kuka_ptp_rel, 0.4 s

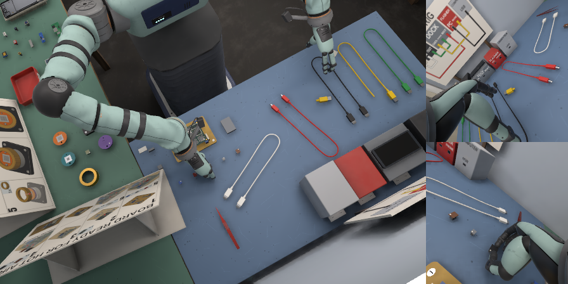R joints 126 59 -121 106 -125 42 -97, 605 -130 5, -5 17 -98, 100 1 -5, 4, tips 15 26 90, 15 49 92, 5 36 59. L joints 62 101 -34 131 98 -80 80, 492 305 104, -1 0 -100, -100 0 1, 81, tips 13 10 103, 18 -89 104, 3 -90 105. Torso joints 127. Base. Camera 846 -132 1000, -29 5 -95, 46 88 -10

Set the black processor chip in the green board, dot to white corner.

R: PTP_REL {A1 0.42, A2 0.12, A3 0.02, A4 0.13, A5 0.52, A6 0.18, A7 -0.42}
R: GRIP(0.2)
R: SET_thumb({thumb_x -0.6, thumb_y 1.2, thumb_z -0.5})
R: SET_middle({middle_x 0.0, middle_y 0.1, middle_z -1.3})
